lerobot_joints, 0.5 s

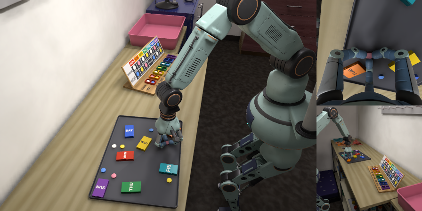R joints -32 40 101 -7 33 37, 409 279 7, 0 1 -100, 100 2 0, 12, tips 0 -15 132, 13 8 132, -11 6 132. Torso joints 272. Base. Camera 305 907 741, 17 -75 -64, -98 -22 0
{"j1.pos": -32.4, "j2.pos": 39.5, "j3.pos": 100.7, "j4.pos": -7.1, "j5.pos": 32.9, "j6.pos": 37.0, "grip.pos": 9, "thumb_x.pos": 0.0, "thumb_y.pos": -15.1, "thumb_z.pos": 132.2, "index_x.pos": 12.7, "index_y.pos": 7.7, "index_z.pos": 132.0, "middle_x.pos": -10.8, "middle_y.pos": 6.4, "middle_z.pos": 132.2, "t1.pos": 271.9, "forward.pos": 0.0, "left.pos": 0.0, "turn_left.pos": 0.0}

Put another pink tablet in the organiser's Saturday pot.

{"j1.pos": -29.1, "j2.pos": 33.6, "j3.pos": 105.2, "j4.pos": -7.0, "j5.pos": 34.2, "j6.pos": 33.1, "grip.pos": 0, "thumb_x.pos": 0.0, "thumb_y.pos": -12.3, "thumb_z.pos": 130.4, "index_x.pos": 9.4, "index_y.pos": 5.5, "index_z.pos": 129.6, "middle_x.pos": -7.5, "middle_y.pos": 4.5, "middle_z.pos": 129.9, "t1.pos": 271.9, "forward.pos": 0.0, "left.pos": 0.0, "turn_left.pos": 0.0}
